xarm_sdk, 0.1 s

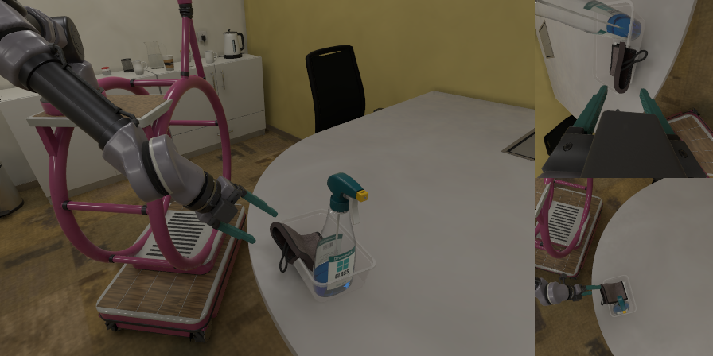R 584 556 120, -39 54 -74, 43 -60 -67, 60. Camera 1045 665 515, -84 -16 -51, -16 99 -5
arm.set_servo_cartesian([584.2, 555.8, 119.5, -138.0, -0.1, 35.7])
arm.set_gripper_position(637)

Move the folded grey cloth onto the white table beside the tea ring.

arm.set_servo_cartesian([581.5, 562.0, 114.3, -138.0, -0.1, 35.7])
